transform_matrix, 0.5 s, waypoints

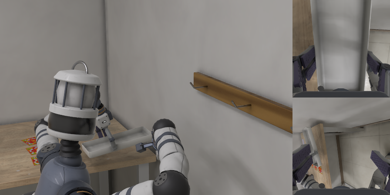R 353 -15 1075, 27 67 -69, -11 -68 -72, 120. L 295 391 995, 31 7 -95, 7 -100 -5, 99. Camera -219 -1277 1667, 37 89 -27, 92 -38 -1
right matrix: 0.955 -0.114 0.274 0.353 -0.275 -0.685 0.675 -0.015 0.111 -0.720 -0.685 1.075; gripper: 0.120
left matrix: 0.950 0.068 0.306 0.295 0.049 -0.996 0.070 0.391 0.309 -0.051 -0.950 0.995; gripper: 0.099

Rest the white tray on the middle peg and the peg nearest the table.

right matrix: 0.892 -0.042 0.450 0.355 -0.449 -0.194 0.872 0.063 0.050 -0.980 -0.192 1.096
left matrix: 0.890 -0.383 0.247 0.328 -0.378 -0.923 -0.068 0.228 0.254 -0.033 -0.967 1.077; gripper: 0.096
